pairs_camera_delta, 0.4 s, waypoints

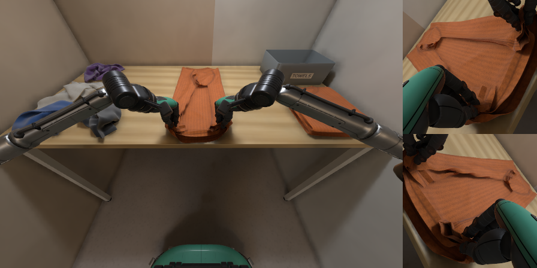R 74 -38 494, -2 64 77, -52 -66 54, 0, tips 15 38 125, 22 53 127, 1 52 125, -13 49 123, -28 49 109. L -106 -35 490, 1 64 77, -50 67 -55, 0, tips 13 -43 124, 22 -53 126, 1 -52 126, -13 -47 122, -27 -49 109. Base. Head 0 34. Camera 401, 0 -67 -74

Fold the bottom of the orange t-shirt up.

R: position x=+1 y=-3 z=-9 rotation rx=+0.0 ry=+0.1 rz=+0.0 grip=+1 thumb thumb_x=+7 thumb_y=+47 thumb_z=-29 index index_x=-4 index_y=-28 index_z=-15 middle middle_x=+3 middle_y=-13 middle_z=-7 ring ring_x=+0 ring_y=-2 ring_z=-1 little little_x=+0 little_y=+1 little_z=+1 | L: position x=-1 y=-4 z=-9 grip=+1 thumb thumb_x=+8 thumb_y=-42 thumb_z=-27 index index_x=-3 index_y=+24 index_z=-12 middle middle_x=+3 middle_y=+14 middle_z=-7 ring ring_x=+0 ring_y=+0 ring_z=+0 little little_x=+0 little_y=+0 little_z=+0
